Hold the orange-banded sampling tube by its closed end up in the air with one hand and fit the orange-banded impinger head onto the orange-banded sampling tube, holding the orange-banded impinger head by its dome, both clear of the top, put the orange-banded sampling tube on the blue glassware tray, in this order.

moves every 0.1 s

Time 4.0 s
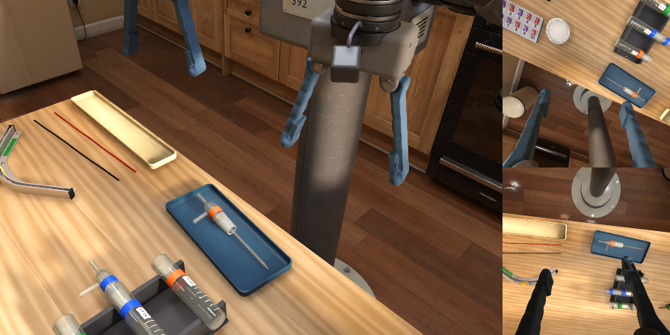C538 R464577419500600500586500449124e410525482 L527579357500600500414500551124e607535342

hold
R501501500500501499500 L499501500500499500500
R502504499500504497460 L496503499500497500460
R504508497500508494460 L492507498500493500460
R506513494500513491460 L487511497500489500460
R509517492500518487460 L482515496500486500465
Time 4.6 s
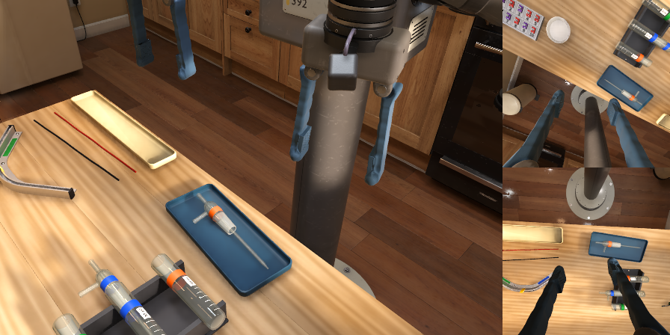C538 R465580418506600500581495442069e409529483 L525581357500600500411500545077e605536342

R511521491500522484470 L478518495500483500500
R512523491500525483500 L476520494500481500500
R513524490500525482500 L475520494500480500500
R513524489499526482500 L475521494500480500500
R512524489499526482500 L475521494499480501500
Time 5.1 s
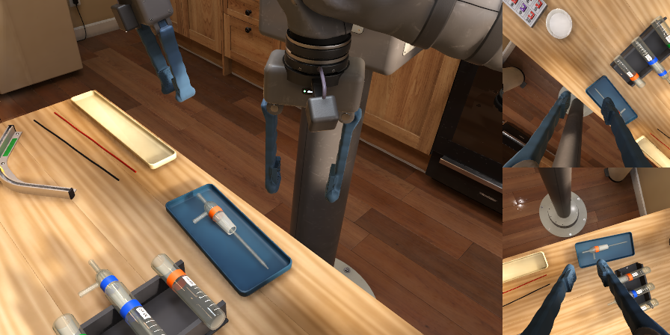C538 R470589414529595494553478418039e407546487 L515589354501600501402501518057e595541340

R512524490499526482500 L474521494499479501500
R513523489499525482500 L475520494499479501500
R513523489499525481500 L475521494500479500500
R512523489500526481500 L475521494500480500500e477519502
R512523489500526481500 L475521494500480500500
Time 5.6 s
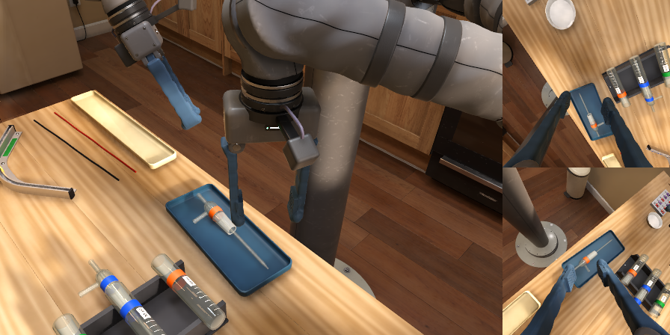C538 R475598410547586480515469406039e408565496 L505598352500600500401501490057e585548340

R511523489499526482500 L474520494500480501500
R511523488499526482500e512542529 L475520494499480501500
R511523489499526482500 L475521494499480501500
R511523488500526482500 L475522494499480500500
R511523489499526482500 L474522494500480500500
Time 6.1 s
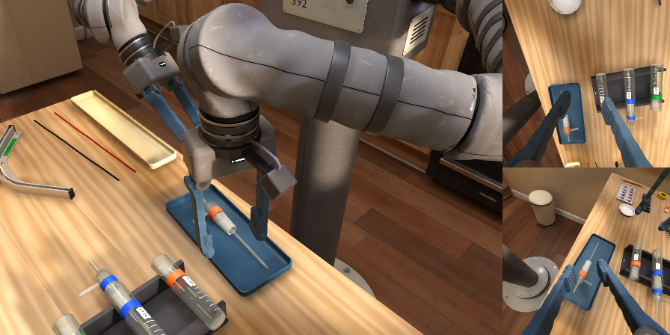C538 R480610404557570456465473410039e413582508 L493608349500600500410500457057e575556342

R511524489499525482500 L475523494500480500500
R510524489499525482500 L475526494499480501500
R509527489499524483500 L479528495499483501500e483514507
R508530490499523484500 L483530496499486501500
R507534493500518488500 L490529498500491500500
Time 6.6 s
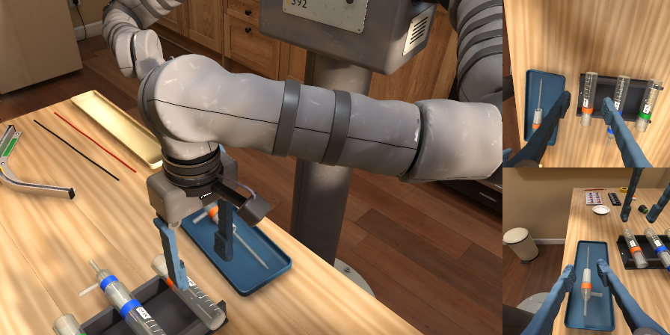C538 R484619400554556437432485428039e422597519 L483618347500600500423501436057e566562345

R504535496500511493500 L495527499
R502530498500505497500 L498521500
R500523499 L499515500
R500513500 L500509500
R500506500
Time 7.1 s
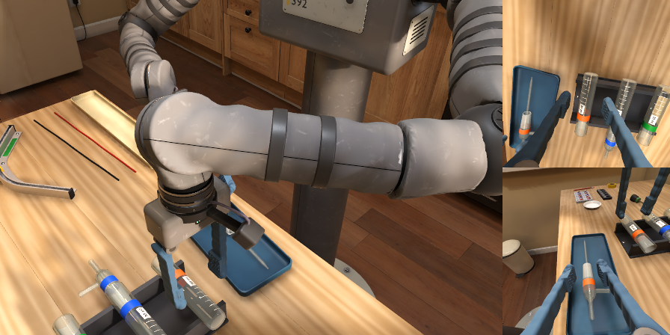C538 R486632398550551430422491438039e428604523 L481628347501600501427501431057e564567347

hold
hold
hold
R499505500 L499505500499500501500
R499510499500501500500 L499512499
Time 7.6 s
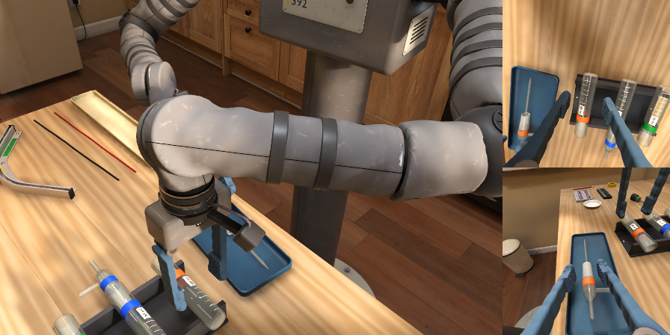C538 R486634398550551430422491438039e428604523 L481629346500600500427500431057e565567347

R499515499 L499519499e500504501
R499517499 L499522499e499504501
R499517499 L499522500
R499516500 L500520500
R500513500 L500516500
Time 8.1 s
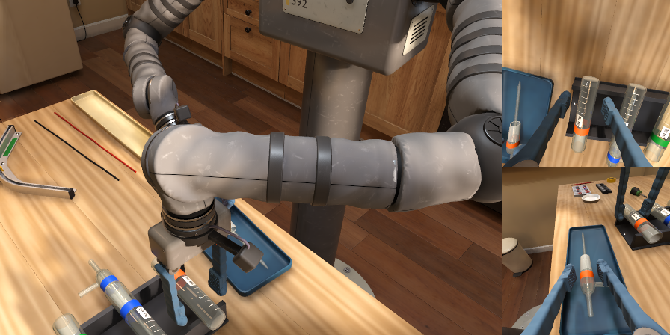C538 R485640398550551430422491438039e430606524 L481637346500600500427500431057e565570347

R500509500 L500511500
L500507500
R500502500
hold
R500500500500500500461 L500500500500500500460
R500500500 L500499500500500500460
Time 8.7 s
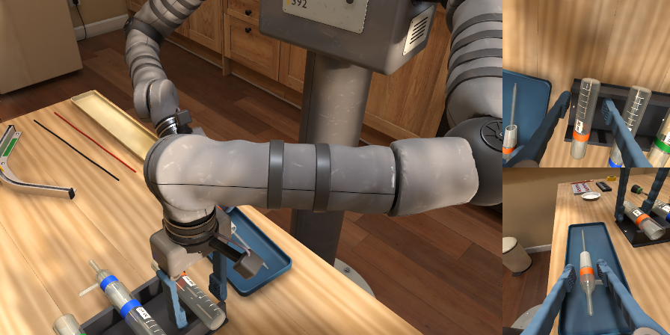C538 R485642398550551430422491438039e431607524 L481640346500600500427499431057e565572348

L500499500500500500460
L500500500500500500460
L500500500500500500464
hold
hold
hold
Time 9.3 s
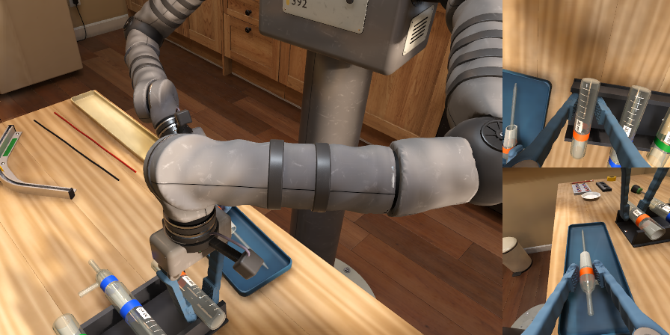C538 R485642398550551430422491438024e431607524 L481640346500600500427499431025e565572348

hold
hold
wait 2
R500487500 L500491500
R499473502 L500481500
R493458509500500501500 L500467501
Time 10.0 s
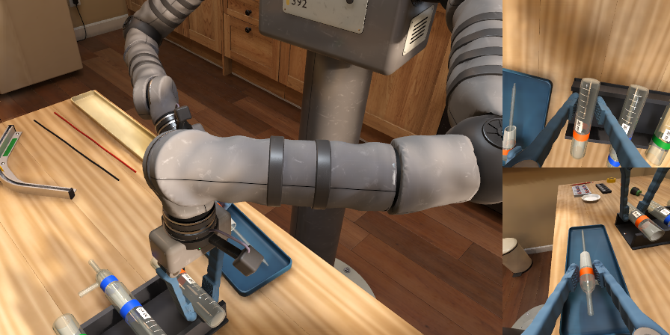C538 R485639398550551430422491438024e430606524 L481638346499600499427499431025e565570347

R485452519 L502460504
R474454531500500501500 L507458512501501500500
R468460540500500501500 L514463522502503501500e513486493
R464466545500500501500 L520475532503504501500e519496495
R463469546499500501500 L523485539503504502500
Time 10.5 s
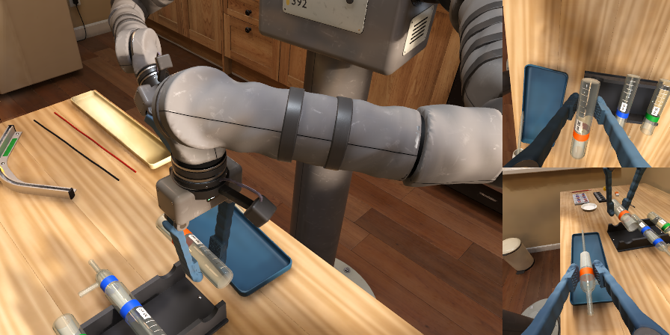C538 R475620411548552429421490439024e422589538 L485622352498600500425499433025e569563344

R462471545499500501500 L525493543504504501500
R464472543499500501500 L526496544504504501500
R470477536500500501500 L525497543504504501500
R478483526500500501500 L523498539504504501500
R488491514 L519498532503503501500
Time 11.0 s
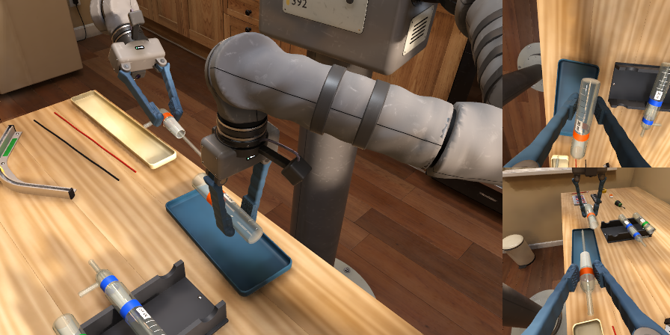C538 R460609428546553429421488439024e420562557 L496619371495600505422499438025e578565343

L513499523502502501500
L507500513
R499500500 L503500505
hold
hold
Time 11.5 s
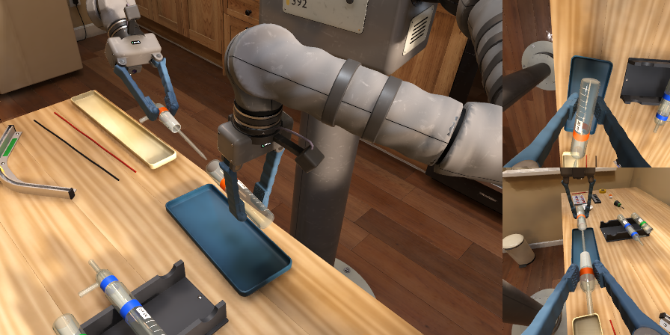C538 R459608430546553429421488439024e420559558 L499619377495600507421500439025e580566343

hold
R506502492
R512504483499500500500
R521505472
R527505465
R531504461500500500500
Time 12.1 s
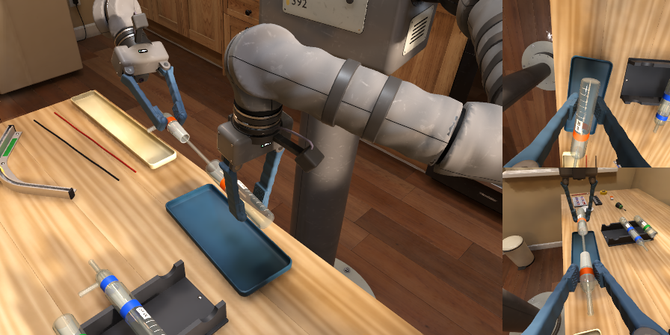C538 R465610422547552429422487439024e419572551 L499619377495600507421500439025e580566343

R530503461
R525503467
R519502475
R511501486
hold
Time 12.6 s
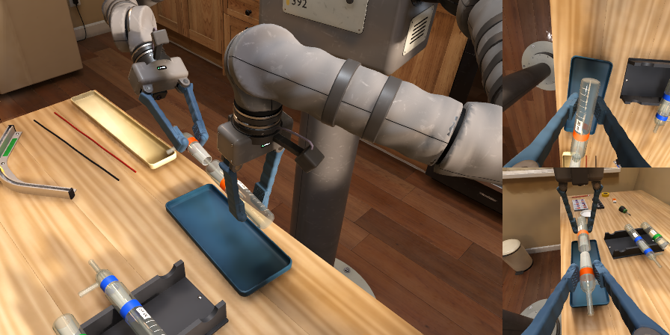C538 R475611409547552429422487439024e420588534 L499619377495600507421500439025e580566343

hold
hold
R502501497
R504501494500500499500
R507501491
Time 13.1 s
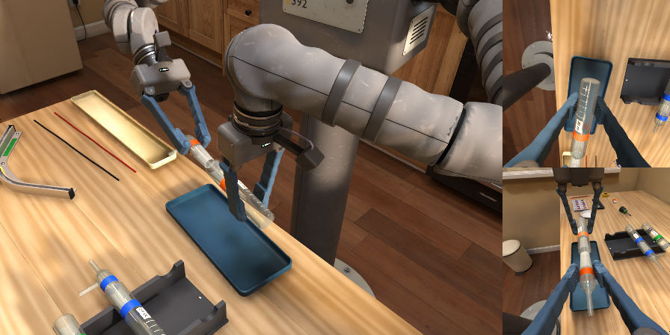C538 R476611407547552429421488439024e420589533 L499619377495600507421500439025e580566343

R508501489
R511501486
R513501483
R514501482
R513502483
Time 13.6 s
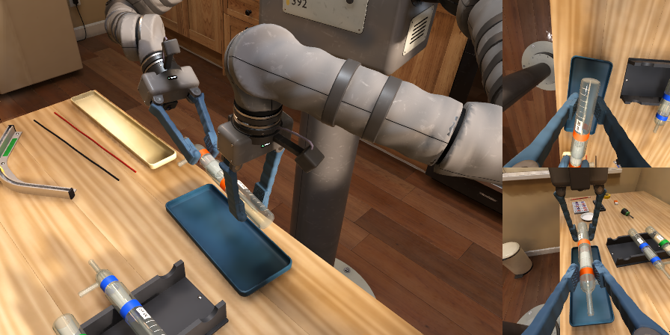C538 R481612400547552429421488439024e421595524 L499619377495600507421500439025e580566343

R511501485
R510501487 Le500504501
R508501490
R508500491499500500500
R508501490
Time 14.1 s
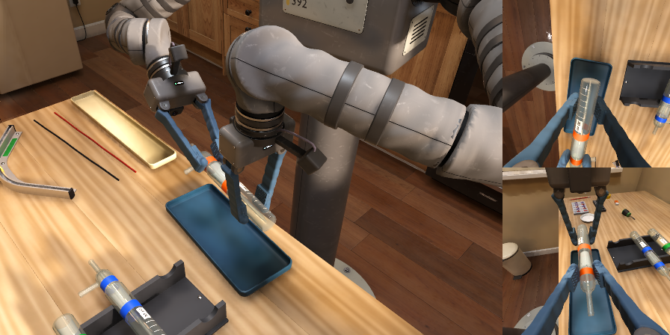C538 R484612396547553429421488439024e422598518 L500619375495600506421500439025e581567343

R509501490
R509501490
R509500490
R509500491
hold
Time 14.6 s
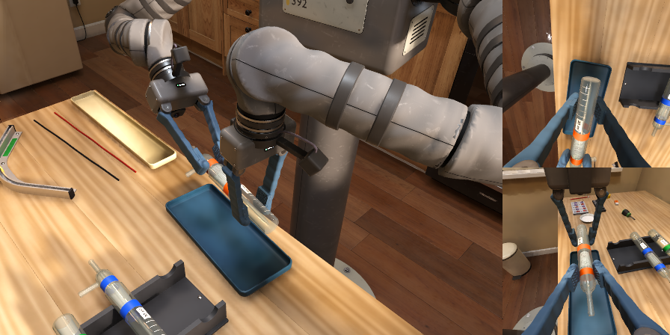C538 R485612395546553429421488440024e423599516 L500619375495600506421500439024e581567343

hold
hold
R505500497
R503500500
R500500502
R499500504
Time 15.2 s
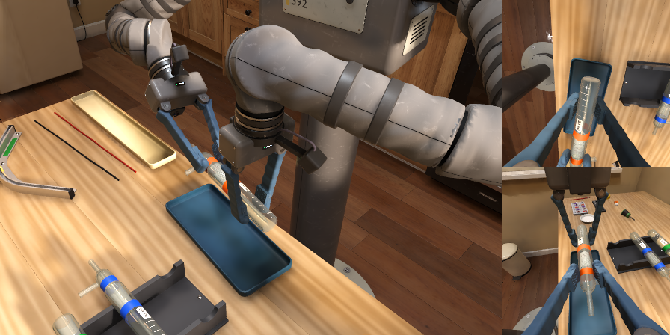C538 R484612396546552429421488440024e423598517 L500619376495600506421500439024e581567343

R498500504
R499500503
R499500502
hold
hold
hold
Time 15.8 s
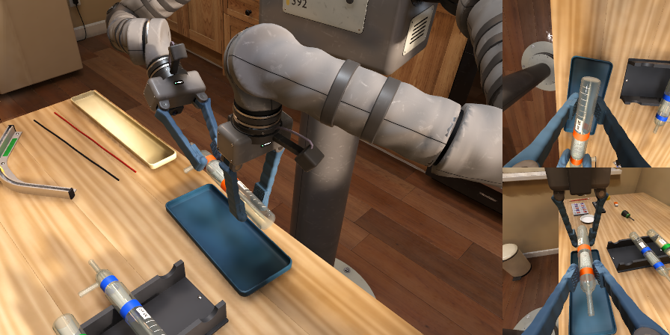C538 R484612397547551428421488440024e423598519 L499619377495600506421500439024e580567344

hold
R500501500500499500524
hold
hold
hold
hold
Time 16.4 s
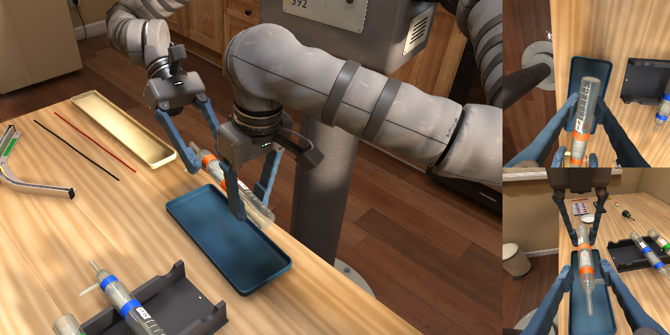C538 R484612397547551428422488439048e423598519 L499619377495600507420500439024e580567344

hold
R500497500
R499484502
R496470506 L500501500
R485465519 L500508500500500499500
R474470533 L500518501498500498500
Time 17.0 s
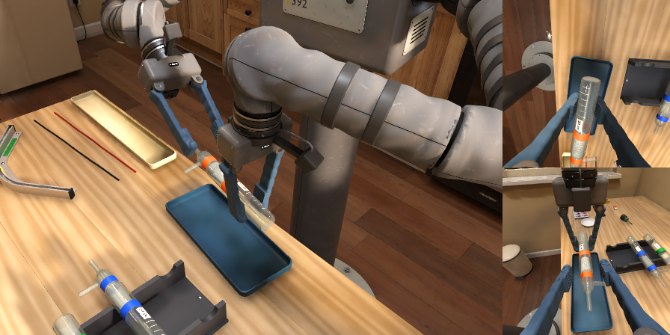C538 R481603401547552428421488439048e420594520 L499620376495600507421500439024e580568344

R465475544 L500529501496501497500
R464479547 L499537502495501496500
R468483542 L500541501495500496500
R474487534 L499541501495500497500
R484492520 L500538501497500498500
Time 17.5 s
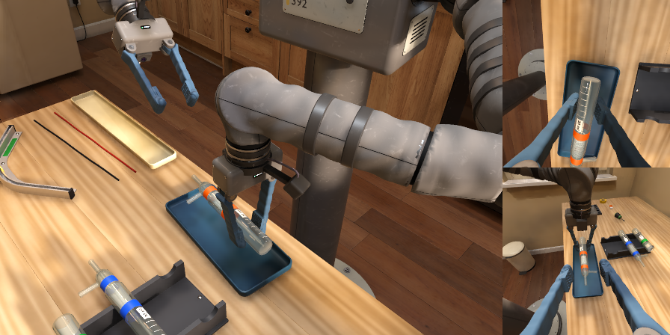C538 R467595419547552428421487439048e417574544 L499637377501600500420500440024e576573346

R493496509 L500532501498500499500e496509504
R498499502 L500524500e499505502
L500516500
L500508500
L500503500
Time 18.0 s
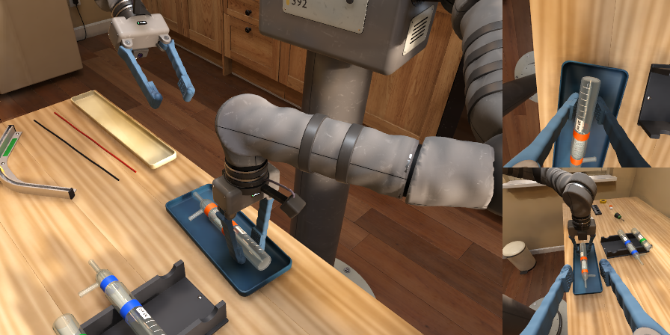C538 R466594420547551428422488439048e417571548 L499645377502600498420500440024e575576347

hold
hold
hold
L500500500500500500516
hold
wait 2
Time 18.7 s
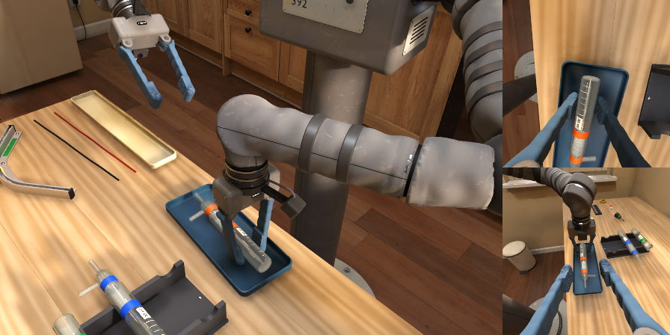C538 R466595420547551429422488439048e417571548 L499646377501600498420500440029e575576347

hold
hold
L500497500
L500485500
L501469499
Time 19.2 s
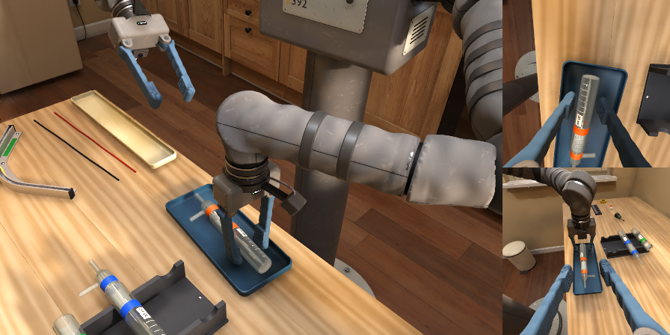C538 R466595420547551429422488439048e417571548 L499643377501600498420500439040e575575347

L504454498
L510446497
L521445495
L529449493e526471491
L532458492e529477493
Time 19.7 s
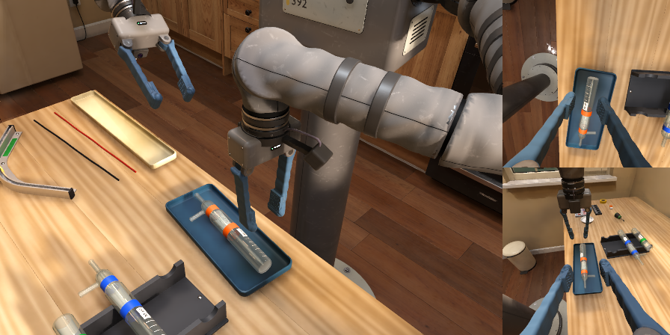C538 R466595420547551429422488439048e417571548 L506620375501600498420499439040e580562342

L528469493
L518482495
hold
hold
hold
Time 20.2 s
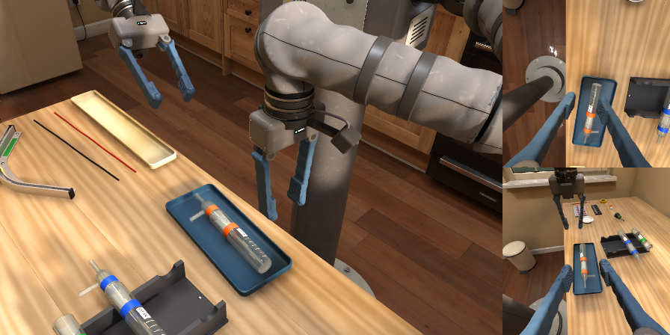C538 R466595420547551429422488439048e417571548 L512614373501600498420500440040e588557341

hold
hold
hold
hold
hold
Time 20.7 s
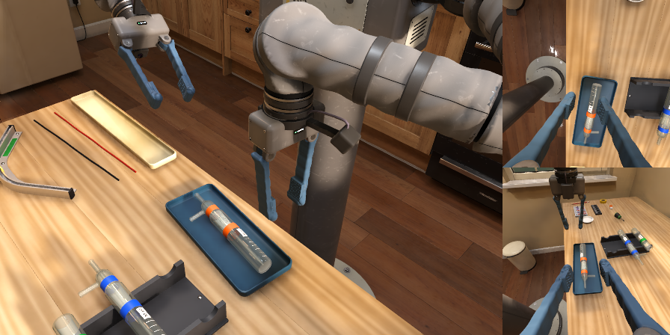C538 R466595420547551429422488439048e417571548 L512614373501600498420500440040e587557341

hold
hold
hold
hold
hold
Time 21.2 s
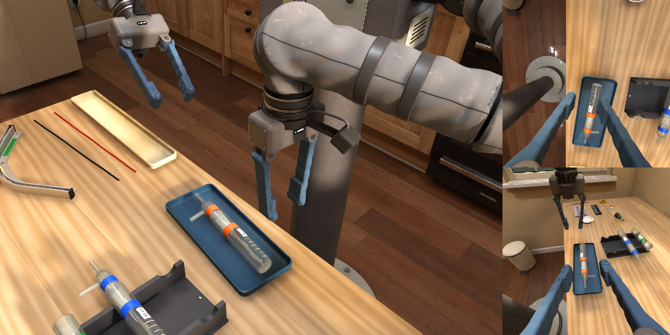C538 R466595420547551429422488439048e417571548 L512614373501600498420500440040e587557341

done
